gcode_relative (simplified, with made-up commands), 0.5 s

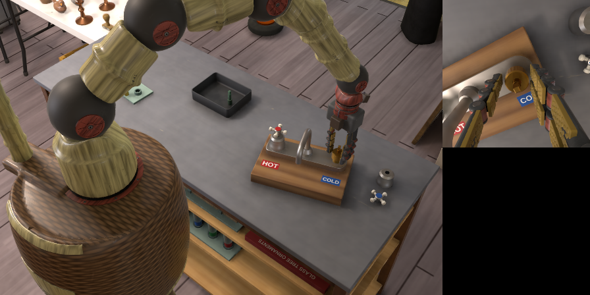R 615 -348 102, 1 0 -100, -23 -97 0, 43. Base. Camera -399 -636 1178, 57 40 -72, 54 -84 -4

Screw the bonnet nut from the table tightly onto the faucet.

G91 G1 X0.1 Y-0.3 Z-0.2 A0.0 B0.5 C56.4 S43.1
